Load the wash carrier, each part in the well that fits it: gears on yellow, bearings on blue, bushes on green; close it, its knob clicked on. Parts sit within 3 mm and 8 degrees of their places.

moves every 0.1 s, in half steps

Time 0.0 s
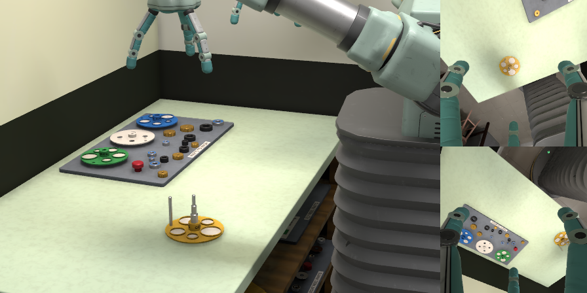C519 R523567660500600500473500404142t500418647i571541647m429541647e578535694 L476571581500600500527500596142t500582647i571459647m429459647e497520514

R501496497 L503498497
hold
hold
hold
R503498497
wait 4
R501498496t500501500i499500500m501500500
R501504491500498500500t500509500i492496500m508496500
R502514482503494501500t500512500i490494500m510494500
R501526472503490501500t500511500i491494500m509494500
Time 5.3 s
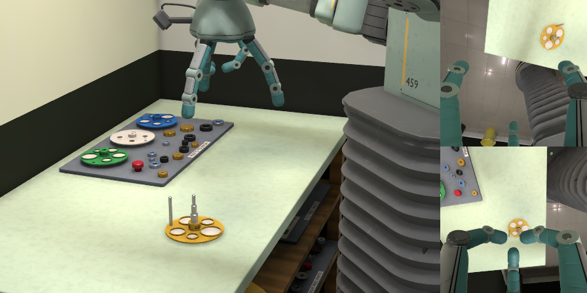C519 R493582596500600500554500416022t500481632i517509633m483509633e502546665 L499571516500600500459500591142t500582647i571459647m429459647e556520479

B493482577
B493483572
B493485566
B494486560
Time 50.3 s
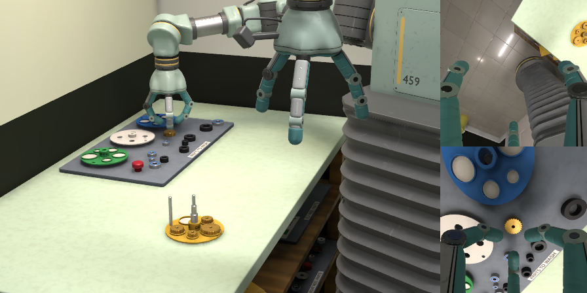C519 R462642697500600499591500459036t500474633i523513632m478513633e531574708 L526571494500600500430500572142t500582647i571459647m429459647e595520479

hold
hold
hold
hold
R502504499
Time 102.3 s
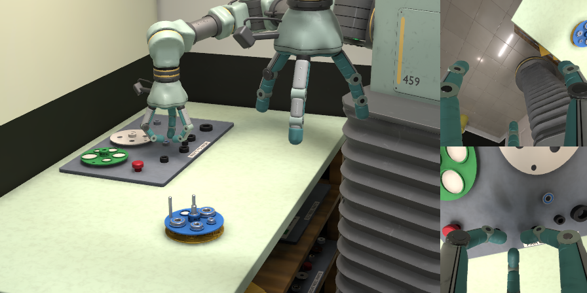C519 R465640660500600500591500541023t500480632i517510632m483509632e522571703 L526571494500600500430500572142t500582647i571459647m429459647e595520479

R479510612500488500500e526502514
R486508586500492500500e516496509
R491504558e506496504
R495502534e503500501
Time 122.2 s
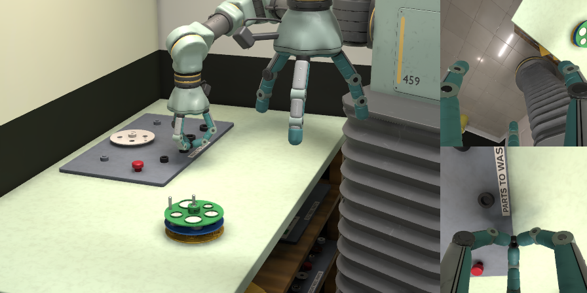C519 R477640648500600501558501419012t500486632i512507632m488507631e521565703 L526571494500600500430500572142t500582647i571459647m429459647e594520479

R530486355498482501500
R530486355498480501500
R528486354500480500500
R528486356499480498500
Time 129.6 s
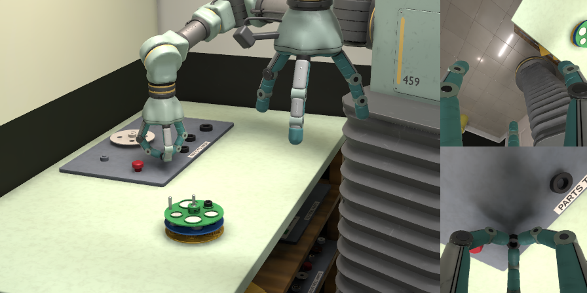C519 R463644643500600500597500474016t500484632i514507632m486508632e508565694 L526571494500600500430500572142t500582647i571459647m429459647e595521479

R527466356500482500500
R527470352500482500500
R528470349500480500500
R528468349500480500500e417474388 Le494502502
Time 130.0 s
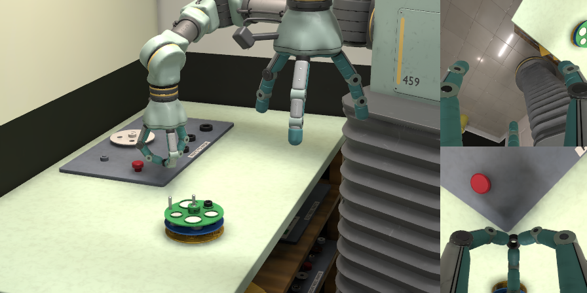C519 R466639620500600500599500484016t500484632i514507632m486508632e495563682 L526572494500600500430500572142t500582647i571459647m429459647e595521479

R530468349500480500500
R528468349500480500500
R528468349500480500500
R528470349500480500500
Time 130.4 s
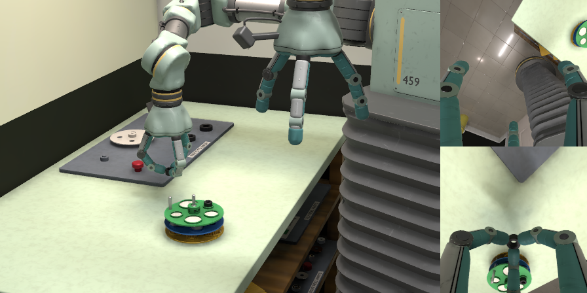C519 R470635596500600501600500495016t500484632i514507632m486508632e483559663 L526571494500600500430500572142t500582647i571459647m429459647e595521479

R528472349498480501500
R529478351498482501500
R526494367498486501500
R523512387500490500500t500504498m504496497e481500383
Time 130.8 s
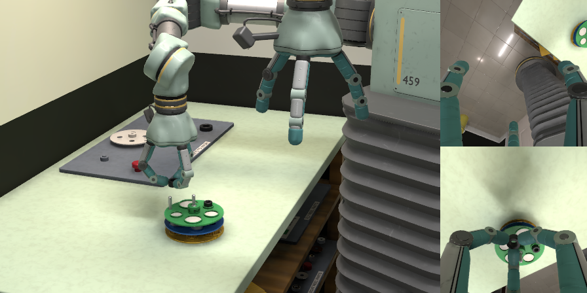C519 R473632573500600501600500505016t500484632i514507632m486508632e476557641 L526571494500600500430500572142t500582647i571459647m429459647e595521479

R517526424
R510530456
R506522481498498501500
hold
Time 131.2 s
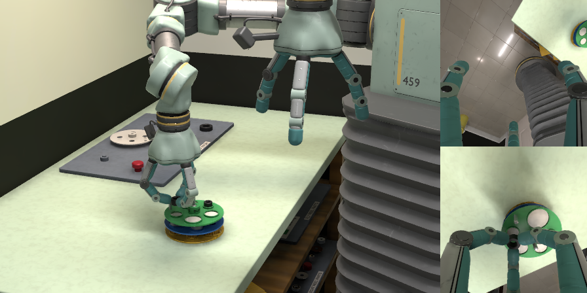C519 R475636563500600501600500507016t500484632i514508632m486508632e475558631 L526571494500600500430500572142t500582647i571459647m429459647e594521479

hold
hold
hold
R503504501
R503510501
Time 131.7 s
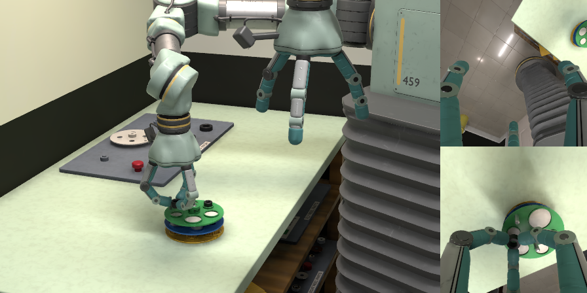C519 R475637563500600500600500508016t500484632i514508632m486508632e475558631 L526571494500600500430500572142t500582647i571459647m429459647e595521479

R503514501
R502516499
R504514499
R504512499t500503498i497498498
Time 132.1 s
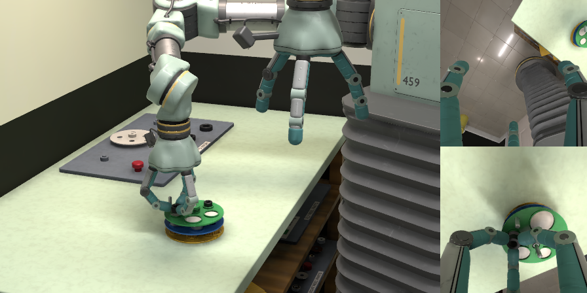C519 R475639563500600500600500508016t500484632i514508632m486508632e474560630 L526571494500600500430500572142t500582647i571459647m429459647e595521479

Rt500501499i499499499m501499499
R503504501t500499500i501500500m499500500
Rt500498500i502501500m498501500
R503500501t500497500i503502500m497502500
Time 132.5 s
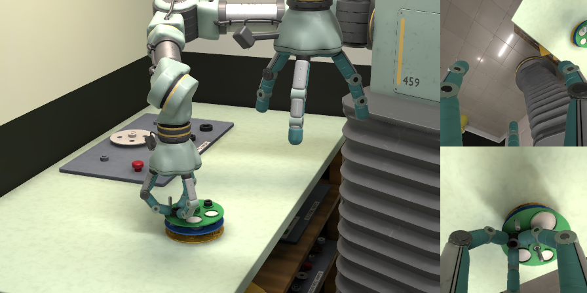C519 R475641563500600500600500508019t500482632i515508632m485508633e474561630 L526571494500600500430500572142t500582647i571459647m429459647e595521479

Rt500497500
R502496499m498501500
R503484501i501501500m499501500
R504470505t500499500
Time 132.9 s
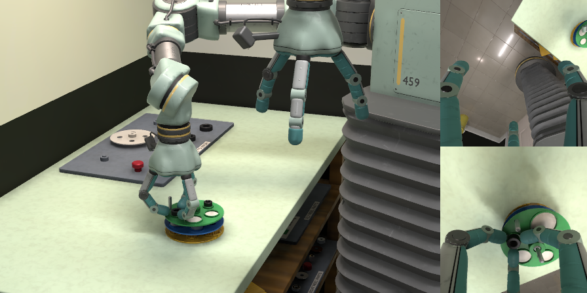C519 R475641563500600500600500508024t500480632i517510632m482510633e474561630 L526571494500600500430500572142t500582647i571459647m429459647e595521479

R503450526
R503438554t500496500i504502500m497502500
R502442593500498500500t500495500i504503500m496503500
R502460623500494500500t500496500m496502500
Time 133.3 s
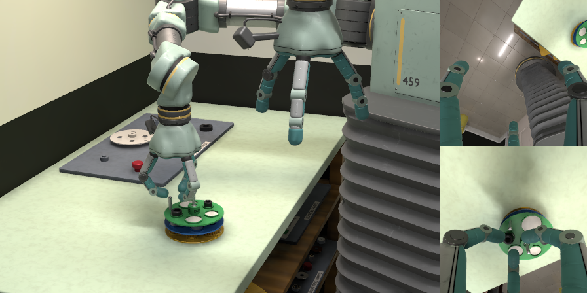C519 R475633569500600500600500508030t500476632i520511632m480511633e476557638 L526571493500600500430500572142t500582647i571459647m429459647e595521479

R501482644500492500500
R502498651502490499500i501501501
R500508653502488499500
R502512652502488499500
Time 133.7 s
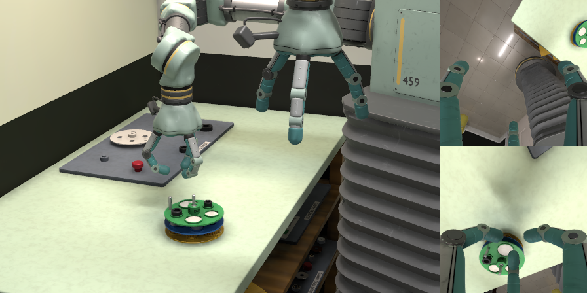C519 R475631589500600500599501512035t500474632i522513632m478512633e482558661 L526571494500600500430500572142t500582647i571459647m429459647e595521479

R503512654502488499500
R503512654500486500500
R501512655500486500500
R501514655500486500500
